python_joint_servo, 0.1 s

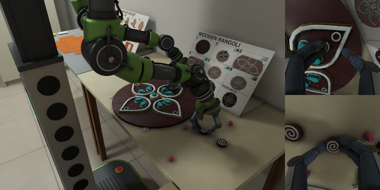R joints 6 -14 84 -42 -53 -103, 363 -310 17, 0 0 -100, -46 89 1, 29, tips 0 -23 145, 12 22 147, -12 22 147. L joints -29 6 68 13 -36 161, 483 -18 49, -1 0 -100, 76 -65 -1, 38, tips 0 28 146, 12 -27 147, -12 -27 147. Torso joints 808. Base. Camera -180 -726 598, 45 72 -53, 83 -56 -5
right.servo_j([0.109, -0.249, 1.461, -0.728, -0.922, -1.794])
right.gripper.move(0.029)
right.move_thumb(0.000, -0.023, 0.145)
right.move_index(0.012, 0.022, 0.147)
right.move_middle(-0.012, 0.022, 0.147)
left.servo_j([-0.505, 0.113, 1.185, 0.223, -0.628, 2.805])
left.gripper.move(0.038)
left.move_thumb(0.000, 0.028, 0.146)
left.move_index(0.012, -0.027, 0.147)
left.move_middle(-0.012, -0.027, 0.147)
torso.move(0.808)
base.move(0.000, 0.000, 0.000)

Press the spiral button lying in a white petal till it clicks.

right.servo_j([0.108, -0.249, 1.458, -0.731, -0.921, -1.790])
right.gripper.move(0.014)
right.move_thumb(0.000, -0.017, 0.143)
right.move_index(0.012, 0.019, 0.146)
right.move_middle(-0.012, 0.017, 0.146)
left.servo_j([-0.507, 0.129, 1.150, 0.227, -0.609, 2.801])
left.gripper.move(0.039)
left.move_thumb(0.000, 0.029, 0.146)
